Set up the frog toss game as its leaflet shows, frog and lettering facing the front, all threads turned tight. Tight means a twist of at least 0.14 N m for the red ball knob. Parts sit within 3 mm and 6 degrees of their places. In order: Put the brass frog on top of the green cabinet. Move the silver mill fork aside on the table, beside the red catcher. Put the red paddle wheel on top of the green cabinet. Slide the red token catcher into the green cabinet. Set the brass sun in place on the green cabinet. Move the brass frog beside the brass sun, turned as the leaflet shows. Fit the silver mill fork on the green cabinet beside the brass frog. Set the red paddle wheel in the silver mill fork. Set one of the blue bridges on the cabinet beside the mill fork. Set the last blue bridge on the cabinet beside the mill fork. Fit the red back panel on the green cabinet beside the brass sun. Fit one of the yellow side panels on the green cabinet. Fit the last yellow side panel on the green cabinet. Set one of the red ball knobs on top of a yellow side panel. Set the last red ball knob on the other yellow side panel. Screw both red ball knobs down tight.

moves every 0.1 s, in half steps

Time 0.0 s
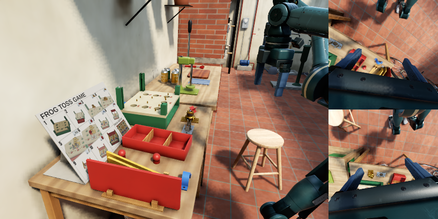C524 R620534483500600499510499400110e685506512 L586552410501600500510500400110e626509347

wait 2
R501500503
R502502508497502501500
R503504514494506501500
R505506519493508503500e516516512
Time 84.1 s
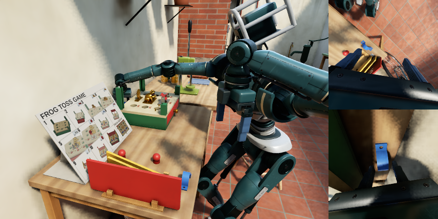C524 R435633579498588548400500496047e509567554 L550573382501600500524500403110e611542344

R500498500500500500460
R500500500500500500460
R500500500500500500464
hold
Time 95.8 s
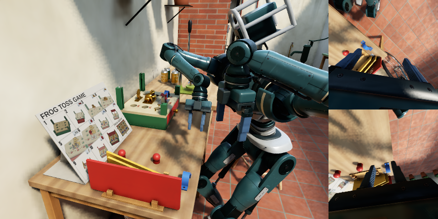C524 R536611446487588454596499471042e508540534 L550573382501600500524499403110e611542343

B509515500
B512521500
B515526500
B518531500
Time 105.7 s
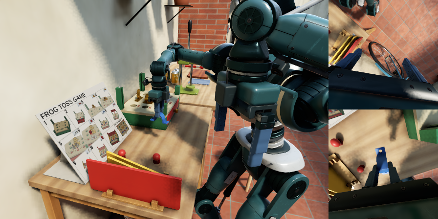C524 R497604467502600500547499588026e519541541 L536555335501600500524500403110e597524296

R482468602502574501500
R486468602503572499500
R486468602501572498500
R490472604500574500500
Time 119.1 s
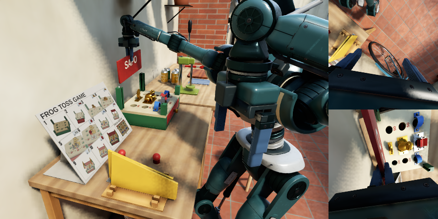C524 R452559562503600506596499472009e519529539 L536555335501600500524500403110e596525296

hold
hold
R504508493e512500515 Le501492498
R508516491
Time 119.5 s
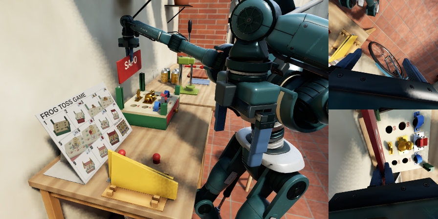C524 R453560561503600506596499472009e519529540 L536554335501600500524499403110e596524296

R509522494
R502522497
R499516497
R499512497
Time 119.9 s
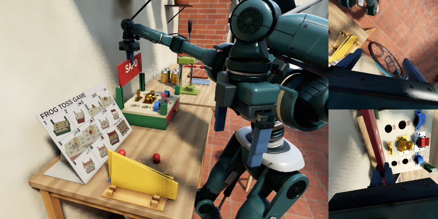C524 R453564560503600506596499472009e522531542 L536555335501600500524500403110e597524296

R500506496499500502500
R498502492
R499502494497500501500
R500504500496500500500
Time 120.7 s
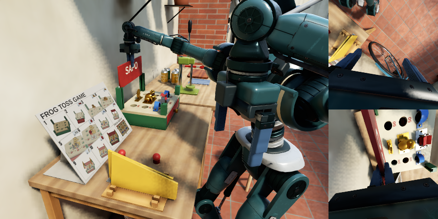C524 R453567560501600501596499472009e523533543 L536554335501600500524500403110e597524296

R502514501
R502516501
R500510500
hold
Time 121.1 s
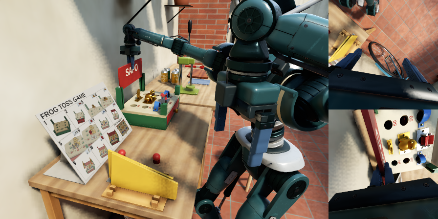C524 R453570561501600500596499472009e524534544 L536555335501600500524500403110e597524296

hold
hold
R500518500
R500538500
R500558500
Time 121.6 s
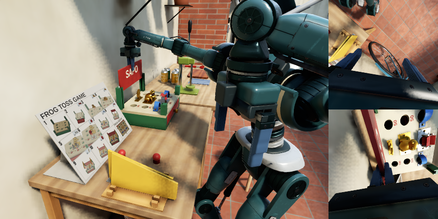C524 R453574561501600500596499472009e524536545 L536555335501600500524500403110e597524296

R500570500
R501576498
R501572498
R499562497
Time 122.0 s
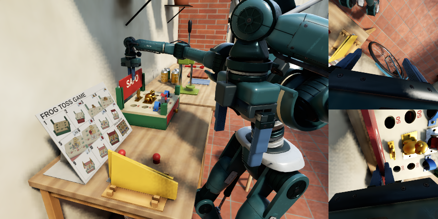C524 R454589561501600500596499472009e527540547 L536554335501600500524500403110e597524296

R499550497
R499534497500500500500
R499522497
R499510497
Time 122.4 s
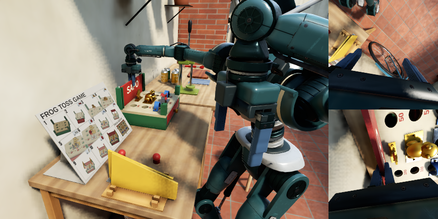C524 R454597561501600500596499472009e527542547 L536554335501600500524500403110e597524296

hold
R499508497
hold
R499508497500500500510
R501504498500500500509
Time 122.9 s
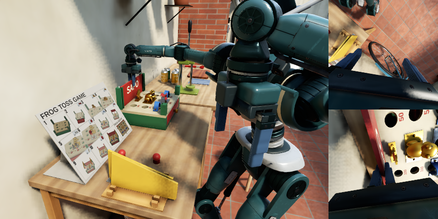C524 R454597561501600500596499472015e527543547 L536555335501600500524500403110e597524296

R500500500500500500517
R501492503
hold
R500498500
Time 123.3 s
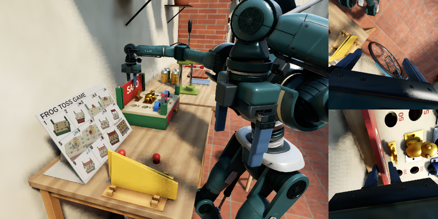C524 R454596561501600500596499472027e527542547 L536554335501600500524500403110e597524296

R500496500500500500521
R502478501
R501456498
R506434483500496500500
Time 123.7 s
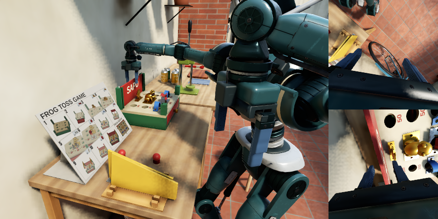C524 R454592561501600500596499472048e527541547 L536554335501600500524500403110e597524296

R515426460500490500500
R527450425502480501500
R537482394500474500500
R543506376501470498500
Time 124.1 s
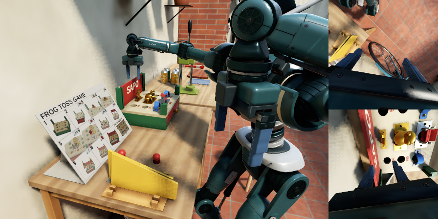C524 R459582543500600501599500487048e532540550 L536555335501600500524500403110e597524296

R544514375499468497500
R544518372499468497500e506498501
R543520374498470499500e497496498
R543520374498470499500e486494492
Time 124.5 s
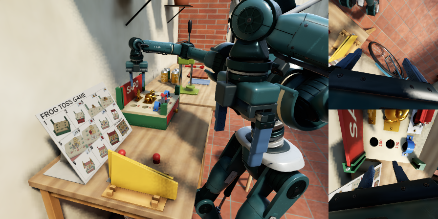C524 R467585517500600501600500509048e534541551 L536555335501600500524499403110e597523296

R545522373497468498500
R543520374498468499500
R543520374499468497500
R543520374499468497500
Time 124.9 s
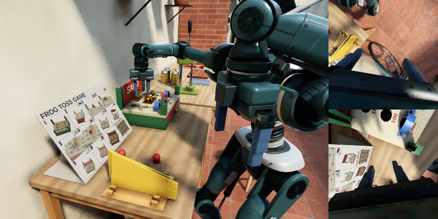C524 R476589491501600501595499532048e527540547 L536554335501600500524500403110e597524296

R543522376498470499500
R542524375498470499500
R542524375498468499500e433492437
R542524375498468499500e432492428
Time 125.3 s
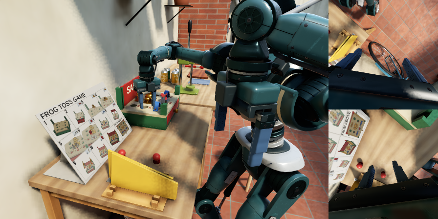C524 R484594464501600501585499552048e513539536 L536554335501600500524499403110e597524296

R542526378498470499500e433494414
R542528378498470499500e435506404
R539526379498470499500e441508398
R539528379498470499500e448510386
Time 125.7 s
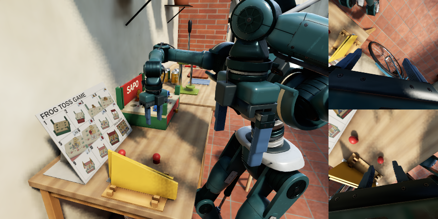C524 R492598442501600501574499568048e499539516 L536554335501600500524499403110e597523296

R539530379498470499500e458512385
R541530377498470499500
R539530379500470500500
R539532379499470502500
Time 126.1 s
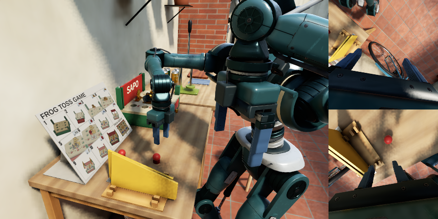C524 R501606413501600501555498584048e492542490 L536554335501600500524499403110e596524296

R539534379497470501500
R537534382498470499500
R534534387498472499500
R530530401499476502500
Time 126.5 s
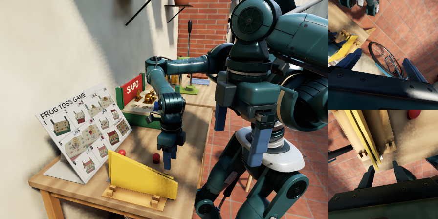C524 R508613388502600501537498593048e493547464 L536555335501600500524499403110e596524296

R525526421499480502500
R516520444497486501500
R508514465497492501500
R503508483
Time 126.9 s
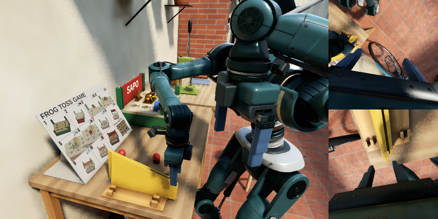C524 R512617378501600500528499596048e498550451 L536555335501600500524499403110e596524296

R501504494500498500500
hold
hold
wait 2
R498518503
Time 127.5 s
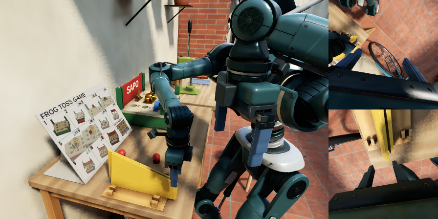C524 R512617377501600501527499596048e498550450 L536555335501600500524500403110e596524296

R497538505
R498552503
R500552500
R500542500
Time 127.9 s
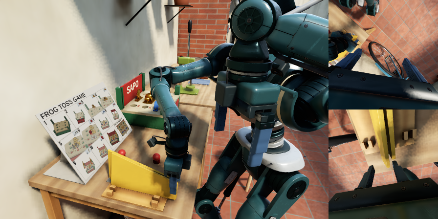C524 R511626378501600501527499596048e499555450 L536555335501600500524500403110e596524296

R500530500
R500516500
hold
hold
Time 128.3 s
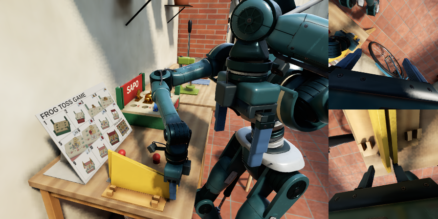C524 R511630378501600501527499596048e499558450 L536555335501600500524500403110e597524296

R500500500500500500467
hold
hold
hold
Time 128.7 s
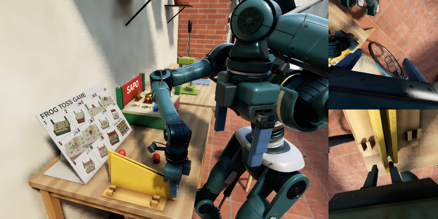C524 R511630378501600501527499596025e499558450 L536555335501600500524500403110e596524296

hold
hold
hold
hold
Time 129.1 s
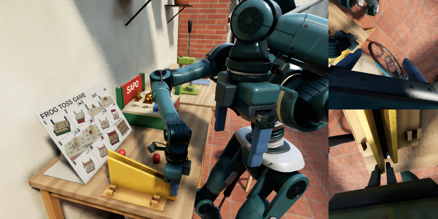C524 R511630378501600501527499596015e499558450 L536555335501600500524500403110e596524296

hold
hold
R497498501
R481494505
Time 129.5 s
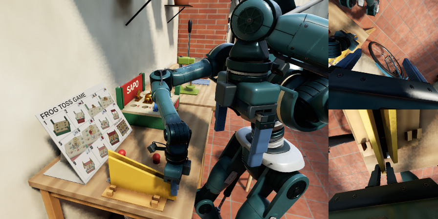C524 R511630378501600501527499596015e499558450 L536555335501600500524500403110e596524296

R459488510
R441486515
R431486516
R427486519
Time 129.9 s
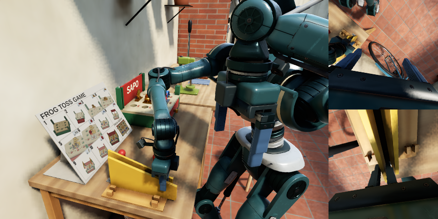C524 R500628381501600501527499596015e497556454 L536555335501600500524500403110e596524296

R427488519
R427488519
R433488517
R446490516
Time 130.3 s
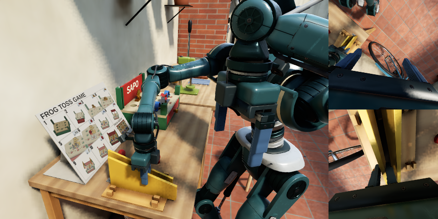C524 R486625385501600501527499596015e496554458 L536555335501600500524500403110e597524296

R460494511
R478498505499500502500
hold
R500500500
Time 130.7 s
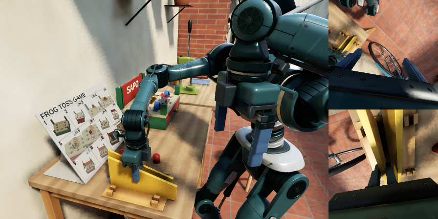C524 R480624387501600500527500596015e495554459 L536555335501600500524500403110e596524296

R500500500500500500485
R500500500
hold
hold
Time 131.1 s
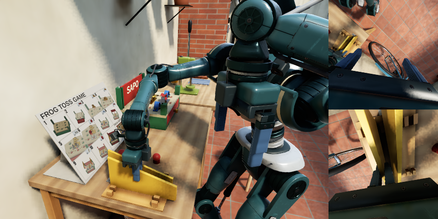C524 R480624387501600500527500596009e495554459 L536555335501600500524500403110e596524296

hold
hold
R500478500
R499452502
R499416502
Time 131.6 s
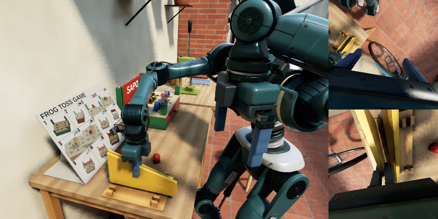C524 R480618387501600500527500596009e495552459 L536555335501600500524500403110e596524296

R502394501
R500376500
R501374506
R498382527502500501500
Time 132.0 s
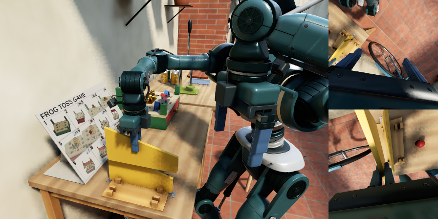C524 R480592388501600500527500596009e494539461 L536555335501600500524500403110e596524296

R495398553
R491424586
R489448613
R487462628
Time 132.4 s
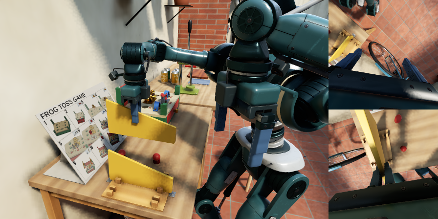C524 R479578407500600500528500596009e493531477 L536555335501600500524500403110e597524296

R488466631e506482624
R489470629
R490472630
R489474629
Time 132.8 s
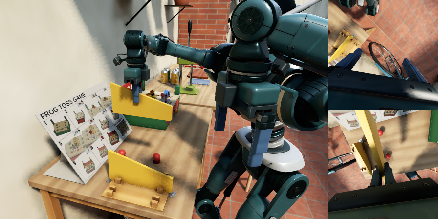C524 R477571434501600500528500596009e496528502 L536555335501600500524500403110e597524296

R488476631
R488480631
R486482633
R486486633
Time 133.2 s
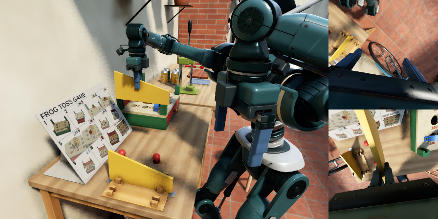C524 R475567458501600500527500596009e505530524 L536555335501600500524500403110e597524296

R486488630
R486490630502500501500
R486492633e566514569
R487496628e561512557
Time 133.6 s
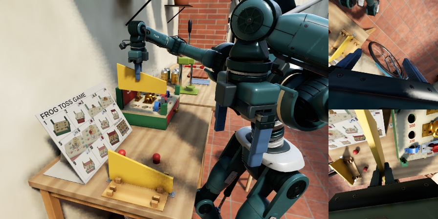C524 R472565489501600500527500596009e518534540 L536554335501600500524500403110e597524296

R488498622e556512546
R490502604
R490504585
R492510559
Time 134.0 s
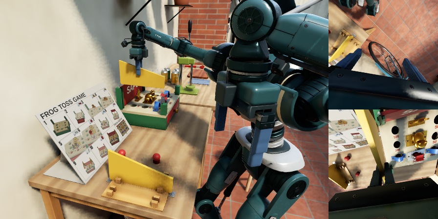C524 R470565510501600500527500596009e528536548 L536554335501600500524500403110e597524296

R497514536
R498512515
R500504504
R500500500
hold
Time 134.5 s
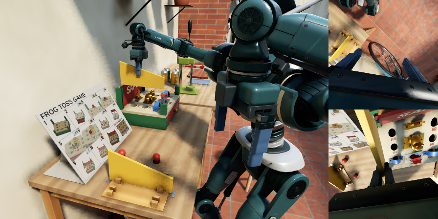C524 R470567513501600500527500596009e530538549 L536555335501600500524500403110e597524296

R500500500
R496510500500502500500
R493520500
R496524500
